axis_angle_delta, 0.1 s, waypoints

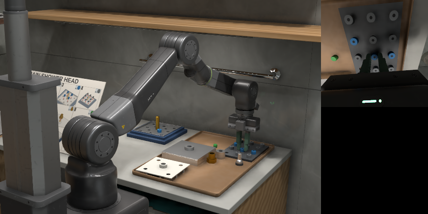R 736 -170 31, 0 0 -100, 2 -100 0, 16. Base. Camera -892 -849 677, 81 52 -27, 55 -84 1

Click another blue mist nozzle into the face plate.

position: 0.0 0.0 0.7; rotation: 0.41 -0.86 -0.30 0.5; gripper: 0.0
base: 0.0 0.1 -0.1
